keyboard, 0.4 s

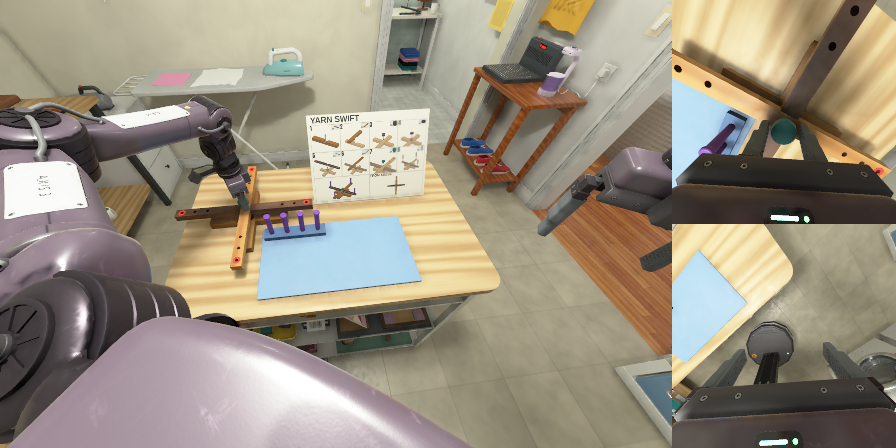R 356 267 184, 0 100 0, 88 0 -47, 110. L -298 546 535, 1 100 0, -52 0 85, 42. Base. Head 28 51. Camera 642, 0 78 63, 100 0 0

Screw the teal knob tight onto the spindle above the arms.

L> a1 q45
